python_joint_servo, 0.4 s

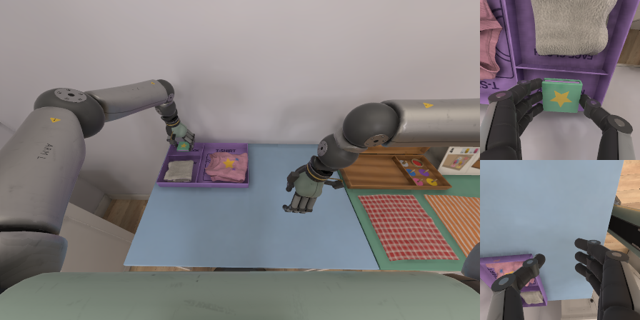R joints 111 53 -109 141 -69 7 -1, 358 -169 964, 0 18 -98, -100 2 0, 47, tips 0 -33 145, 23 32 147, 0 32 146, -23 32 147. L joints 94 22 -123 50 -63 22 32, 697 286 856, 6 -2 -100, 2 100 -2, 56, tips 0 39 145, 23 -35 147, 0 -34 147, -23 -34 146. Torso joints 732. Base. Head 0 52. Camera 131 0 1452, 62 0 -79, 0 -100 0
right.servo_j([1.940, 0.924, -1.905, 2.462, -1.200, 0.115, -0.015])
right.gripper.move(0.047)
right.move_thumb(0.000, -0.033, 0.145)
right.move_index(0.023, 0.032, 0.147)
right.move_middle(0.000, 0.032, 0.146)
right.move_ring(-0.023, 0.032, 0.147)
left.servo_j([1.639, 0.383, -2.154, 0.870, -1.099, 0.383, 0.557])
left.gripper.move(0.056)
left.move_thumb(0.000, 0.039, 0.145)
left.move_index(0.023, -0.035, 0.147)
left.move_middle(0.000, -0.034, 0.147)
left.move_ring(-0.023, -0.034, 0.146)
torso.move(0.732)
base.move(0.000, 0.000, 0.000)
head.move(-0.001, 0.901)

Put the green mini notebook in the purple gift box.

left.servo_j([1.616, 0.362, -2.162, 0.816, -1.086, 0.408, 0.541])
left.gripper.move(0.041)
left.move_thumb(0.000, 0.028, 0.143)
left.move_index(0.023, -0.028, 0.146)
left.move_middle(0.000, -0.028, 0.146)
left.move_ring(-0.023, -0.027, 0.146)
